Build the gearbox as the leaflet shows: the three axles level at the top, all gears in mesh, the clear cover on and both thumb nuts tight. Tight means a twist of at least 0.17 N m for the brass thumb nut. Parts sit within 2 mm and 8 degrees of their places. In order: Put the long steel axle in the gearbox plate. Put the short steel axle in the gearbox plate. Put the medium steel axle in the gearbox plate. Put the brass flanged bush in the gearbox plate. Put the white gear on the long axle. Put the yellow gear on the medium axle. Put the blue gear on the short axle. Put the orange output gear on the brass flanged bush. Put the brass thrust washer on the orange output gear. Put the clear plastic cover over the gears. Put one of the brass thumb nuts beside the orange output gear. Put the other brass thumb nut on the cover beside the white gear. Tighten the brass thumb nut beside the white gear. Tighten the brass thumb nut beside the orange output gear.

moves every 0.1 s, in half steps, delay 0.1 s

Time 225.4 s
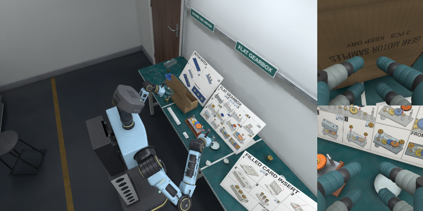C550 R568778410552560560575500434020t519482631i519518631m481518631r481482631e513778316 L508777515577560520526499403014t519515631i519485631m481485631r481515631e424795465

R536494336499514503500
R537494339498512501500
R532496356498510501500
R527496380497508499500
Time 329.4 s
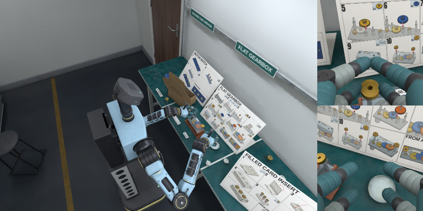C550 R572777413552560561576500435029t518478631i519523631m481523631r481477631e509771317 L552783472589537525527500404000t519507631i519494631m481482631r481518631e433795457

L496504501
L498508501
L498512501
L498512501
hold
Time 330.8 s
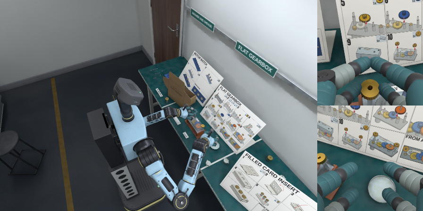C550 R572777413552560561576500435029t518478631i519523631m481523631r481477631e509771317 L552787472589537525527500404000t519507631i519494631m481482631r481518631e432796457

hold
R491484518500486500500t500494500i500505500m500505500r500495500 Lt500499499
R484474536502472499500t500482500i500517500m500517500r500483500 Lt500503499i500499499m500503498r500498499
R477478566502448499500t500479500i500520500m500520500r500479500 Lt500510500i500490500m500498499r500502500
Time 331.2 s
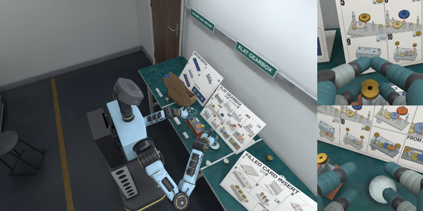C550 R571776414550560562578500438034t518475631i519525631m481525631r481475631e509771317 L552787472589537525527500404000t519507631i519494631m481482631r481518631e432796457

R469492587502430499500 L498496501t500514501i500484501m500496500r500504500
R467510601504414499500 L496490501t500512501m500495500r500504500
R463524604504408499500 L498484501
R463534604506406498500 L499476503498502507500i500496500m500498500
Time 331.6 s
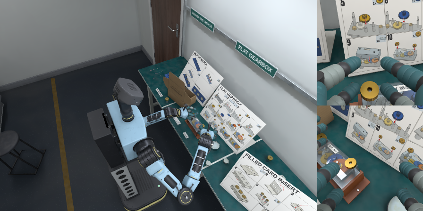C550 R567775427524560576595500469070t518456631i519543631m481543631r481457631e515770323 L552786472589538525527500404024t519521631i519480631m481479631r481521631e432795457

R462538600506410500500i500501500 L501470504497506516500e542496520
R466538591506424500500 L506468506492516540500e584484534
R471532574504442501500 L512470505489528564500e628466560
R480522548504464499500m500501500 L517472501487538586500e668436573
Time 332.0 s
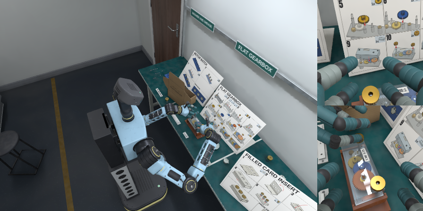C550 R561782443485558580598500518072t518456631i519544631m481543631r481456631e524772341 L553782472583552518521500402028t519522631i519478631m481477631r481523631e442794461

R487512525 L518478498489544600500e685406570
L516490497494548607500
L513504494500546607500e658368549
L508512493504540593500e623376543
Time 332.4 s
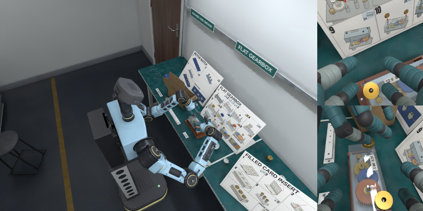C550 R559784446479557580597500526072t518456631i519544631m481544631r481456631e524772345 L556783472546589500497501400028t519522631i519478631m481477631r481523631e469779471

L503514497504530574500e589394531
L498510501504520547500
hold
L496500501
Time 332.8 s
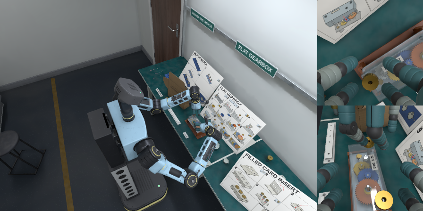C550 R559784446479557580597500526072t518456631i519544631m481544631r481456631e524772345 L556785471516599498483500401028t519522631i519478631m481477631r481523631e479767474

hold
hold
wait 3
R497498503
hold
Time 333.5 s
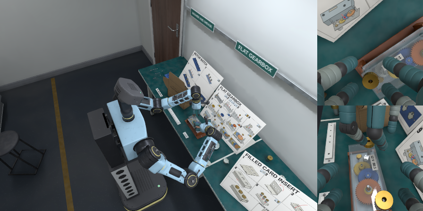C550 R559784446479557580597500526072t518456631i519544631m481544631r481456631e524772345 L556785471514599498482500402028t519522631i519478631m481477631r481523631e480765475

hold
hold
hold
R498512501 L498508501t500497499i500504499m500503499r500497499
R498526501 L500516500t500494498i500509497m500508498r500491498
